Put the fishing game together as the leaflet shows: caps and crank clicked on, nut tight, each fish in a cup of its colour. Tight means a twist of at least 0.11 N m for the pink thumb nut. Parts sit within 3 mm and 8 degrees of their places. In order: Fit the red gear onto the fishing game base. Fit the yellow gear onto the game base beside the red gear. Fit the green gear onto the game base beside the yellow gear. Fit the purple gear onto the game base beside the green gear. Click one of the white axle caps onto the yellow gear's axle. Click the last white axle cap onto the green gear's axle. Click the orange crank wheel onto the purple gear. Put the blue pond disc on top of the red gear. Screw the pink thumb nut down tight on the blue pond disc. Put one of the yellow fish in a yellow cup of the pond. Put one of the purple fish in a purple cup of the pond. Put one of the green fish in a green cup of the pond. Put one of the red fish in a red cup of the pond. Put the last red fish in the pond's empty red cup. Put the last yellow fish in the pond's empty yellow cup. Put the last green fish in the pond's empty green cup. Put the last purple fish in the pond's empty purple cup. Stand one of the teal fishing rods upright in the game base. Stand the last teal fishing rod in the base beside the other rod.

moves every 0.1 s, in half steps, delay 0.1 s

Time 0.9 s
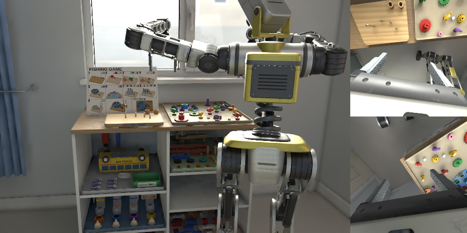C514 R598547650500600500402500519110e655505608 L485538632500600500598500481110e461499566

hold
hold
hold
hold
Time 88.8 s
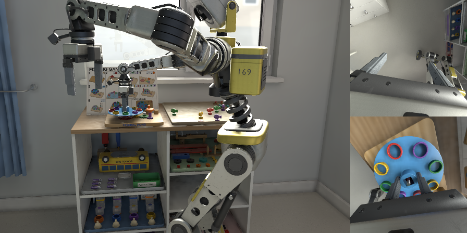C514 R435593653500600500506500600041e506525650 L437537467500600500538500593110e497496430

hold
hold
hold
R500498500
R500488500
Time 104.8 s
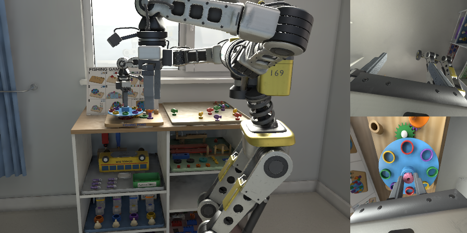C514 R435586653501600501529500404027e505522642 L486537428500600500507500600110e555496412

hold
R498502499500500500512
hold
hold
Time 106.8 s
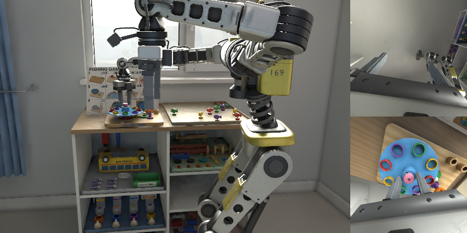C514 R435586653500600500566500575039e505522642 L486537428500600500507500600110e555496412

R500500500500392500500
R500500500498390499500
R500500500498390499500
R500500500500392500500
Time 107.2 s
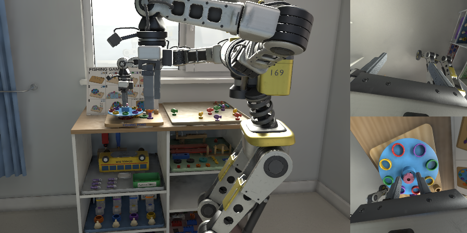C514 R435586653500600500490500599039e505522642 L486537428500600500507500600110e555496412

R500500500500392500500
R500500500500392500500
R500500500500392500500
R500500500500390500500
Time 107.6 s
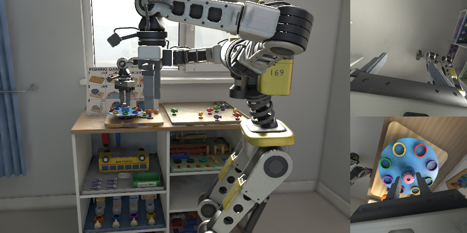C514 R435586653500600500420500560039e505522642 L486537428500600500507500600110e555496412

R500500500500390500500
R500500500500392500500
R500500500500400500500
R500500500500410500500
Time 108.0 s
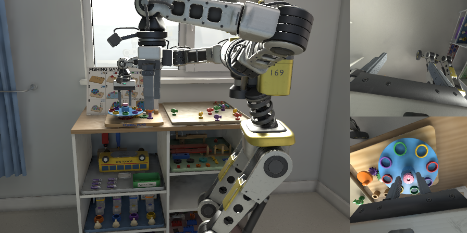C514 R435586653500600500402500482039e506522643 L486537428500600500507500600110e555496412

R500500500500434500500
R500500500500458500500
R500500500500480500500
R500500500500494500494
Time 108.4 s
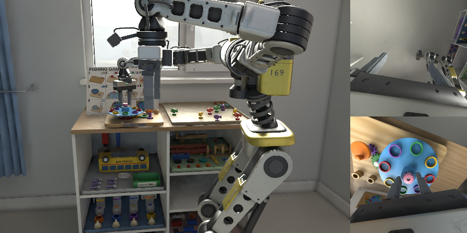C514 R435586653500600500423500436039e506522643 L486537428500600500507500600110e555496412

hold
R500500500500502500494
hold
R500500500500500500494
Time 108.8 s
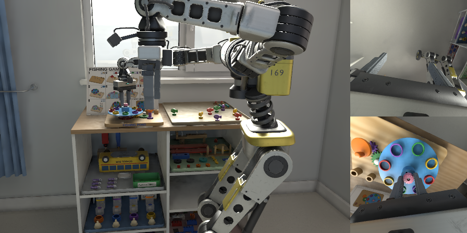C514 R435586653500600500425500434027e506522643 L486537428500600500507500600110e555496412

hold
R500500500500504500494
R500500500500520500500
R500500500500540500500
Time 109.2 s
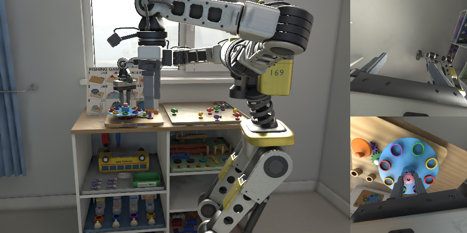C514 R435586653500600500424500435027e506522643 L486537428500600500507500600110e555496412

R500500500500568500500
R500500500500592500500
R500500500500604500500
R500500500500608500500
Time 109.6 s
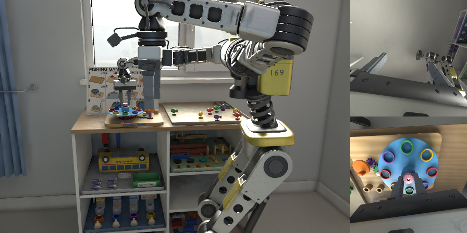C514 R435586653500600500402500478027e506523643 L486537428500600500507500600110e555496412

R500500500500610500500
R500500500500610500500
R500500500500608500500
R500500500500608500500
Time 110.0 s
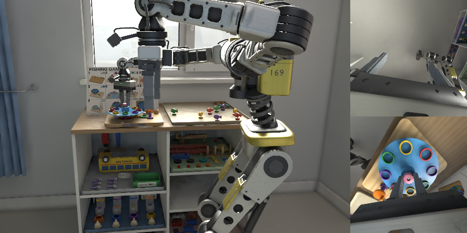C514 R435586653500600500418500557027e505523642 L486537428500600500507500600110e555496412

R500500500500610500500
R500500500500610500500
R500500500500608500500e500492500
R500500500500608500500
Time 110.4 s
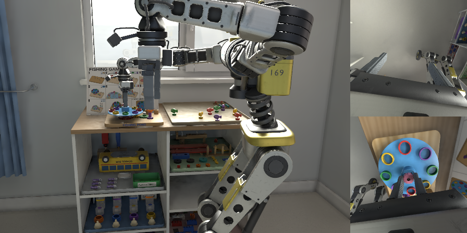C514 R435586653500600500486500599027e505523642 L486537428500600500507500600110e555496412

R500500500500610500500
R500500500502610501500
R500500500502608501500
R500500500500608500500
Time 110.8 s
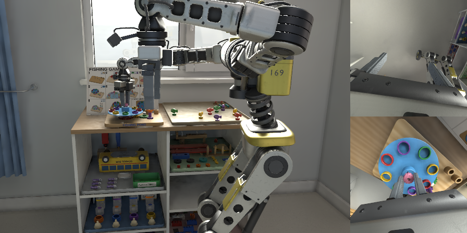C514 R435586653500600500563500578027e505522643 L486537428500600500507500600110e555496412

R500500500500608500500
R500500500500608500500
R500500500500610500500
R500500500500610500500
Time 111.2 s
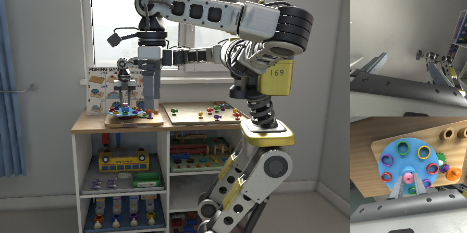C514 R435586653500600500600500507027e505522643 L486537428500600500507500600110e555496412

R500500500500608500500
R500500500500608500500
R500500500500602500500
R500500500500590500500
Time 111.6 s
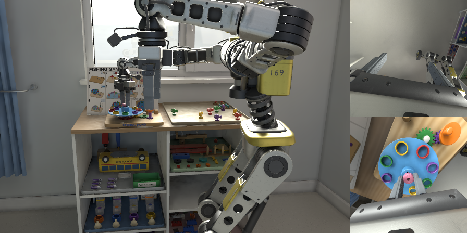C514 R435586653500600500573500431027e505522642 L486537428500600500507500600110e555496412

R500500500500566500500
R500500500500542500500
R500500500500520500500
hold
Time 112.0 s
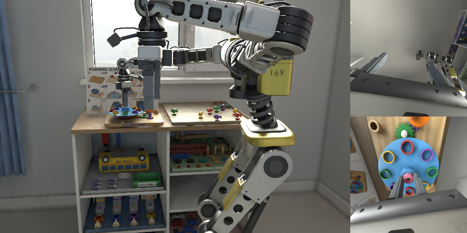C514 R435586653500600500529500404027e505522642 L486537428500600500507500600110e555496412

hold
R500500500500500500512
hold
hold
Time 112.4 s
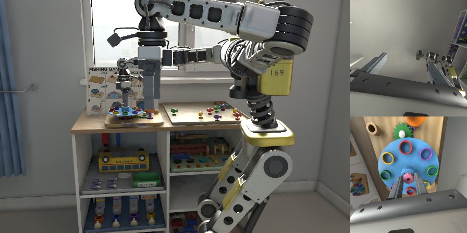C514 R435587653500600500527500404039e505522642 L486537428500600500507500600110e555496412

hold
R500500500500496500500
R500500500500482500500
R500500500500460500500
R500500500500430500500
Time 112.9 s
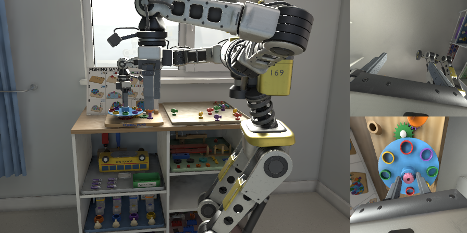C514 R435587653500600500532500405039e505522642 L486537428500600500507500600110e555496412

R500500500500406500500
R500500500500396500500
R500500500500392500500
R500500500500392500500
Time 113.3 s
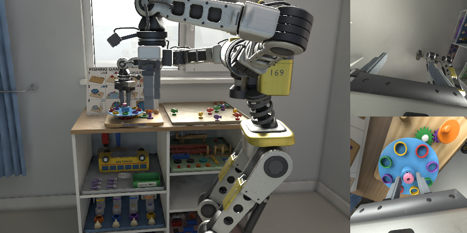C514 R435587653500600500583500444039e505522642 L486537428500600500507500600110e555496412

R500500500500392500500
R500500500500392500500
R500500500500390500500
R500500500500390500500
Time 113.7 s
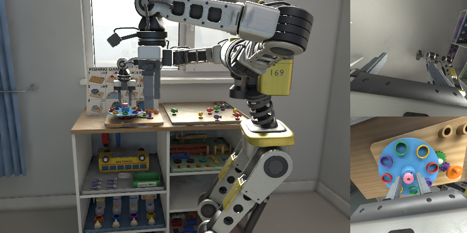C514 R435587653500600500597500522039e505523642 L486537428500600500507500600110e555496412

R500500500500392500500
R500500500500392500500
R500500500500392500500
R500500500500392500500
